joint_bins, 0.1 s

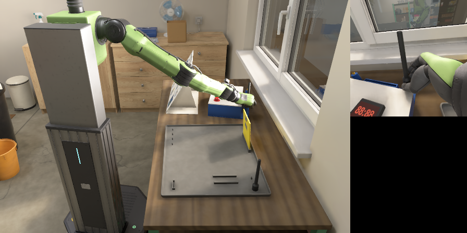R joints -10 57 46 -14 129, 358 -769 90, 63 -14 -76, -8 -99 12, 21, tips 17 25 124, 24 61 126, 6 61 126, -10 40 66. Torso joints 786. Base. Camera -1111 -653 825, 85 17 -49, 19 -98 -2

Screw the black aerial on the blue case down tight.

129 128 131 119 132 11 130 137 125 127 123 126 128 124 126 128 128 126 128 128 128 128
